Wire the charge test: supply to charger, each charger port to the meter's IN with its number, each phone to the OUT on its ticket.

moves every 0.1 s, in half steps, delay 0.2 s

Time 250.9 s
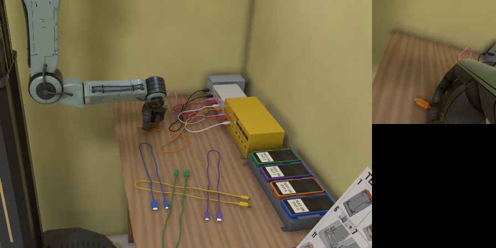C530 R471709603480598504524500597003t522540628i524572631m508552590r487548580e398643549

hold
Rt500501500i500498500
Rt500504500i500495500
Rt500505500i500495500
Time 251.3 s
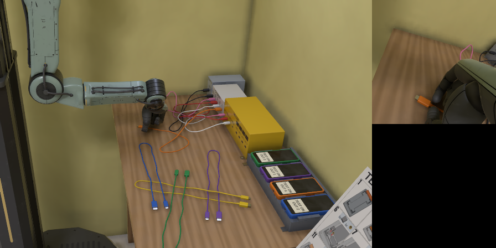C530 R471710603480598504524500597001t522541629i525571631m508552590r487548580e398643549

Ri501495500
Rt500504500i501495500
Rt500504500
R500498500t500504500
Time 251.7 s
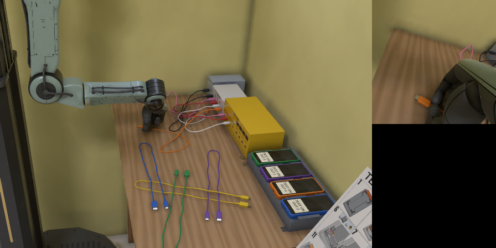C530 R471710603480598504524500597000t522546629i525565631m508552590r487548580e398643549

R500490500t501506496i501493496m500500498r500500498
R500480500t502513491i503486490m500499496r500500496
R500468500t503520487i504480486
R499462498i504481487m500500496r500500496
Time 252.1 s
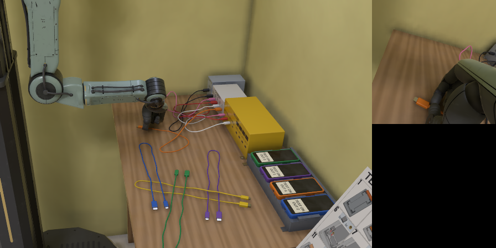C530 R471709603480598504524500597000t522549629i525563631m508552589r487548579e398643549

R500466500i504483489m500500496r500500497
R498476501t503519488m500500496r500500497
R500488500m500500496r500501497
Rm500500496r500501497
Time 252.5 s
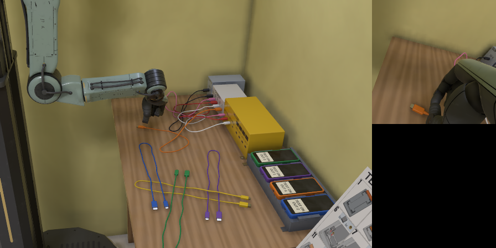C530 R471701603481598504524500597000t522549628i525562630m508552583r487548573e397643549

R500500500t503515491i503486491m500500496r500501497
Rt502510493i502491494m500500496r500501497
R500500500500498500500t501507495i502494496
Rt501503497i501499498m500500502r500500501
